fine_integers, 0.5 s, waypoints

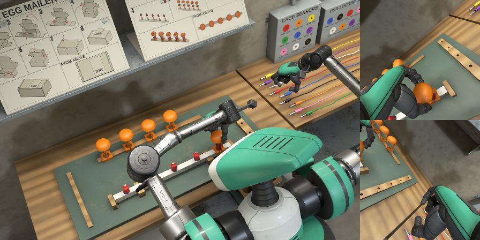R 531 -396 182, 1 1 -100, 90 43 1, 18, tips 17 24 107, 17 70 108, 6 44 74, -10 40 66, -21 39 59. L 504 -81 131, -5 2 -100, -100 -1 5, 48, tips 14 -13 124, 24 -75 125, 6 -77 125, -10 -43 55, -22 -42 51. Base. Camera -423 447 1306, 65 -27 -71, -46 -88 -9
53140,-39588,18222,16811,26536,277,1775,1661,2406,10653,1710,6995,10755,624,4366,7446,-1006,4044,6585,-2111,3872,5917,50415,-8082,13139,22194,-21923,-831,4810,1416,-1271,12403,2384,-7480,12533,610,-7683,12535,-1022,-4294,5540,-2205,-4150,5060,0,0,0

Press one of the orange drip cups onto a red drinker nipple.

53134,-39591,18168,16814,26540,274,1795,1674,2416,10653,1709,6996,10750,623,4364,7521,-1012,4053,6536,-2156,3868,5873,50388,-8017,13094,22183,-21896,-873,5604,1417,-757,12411,2403,-8025,12525,631,-8226,12529,-1059,-4245,5585,-2169,-4146,5064,0,-2,-2
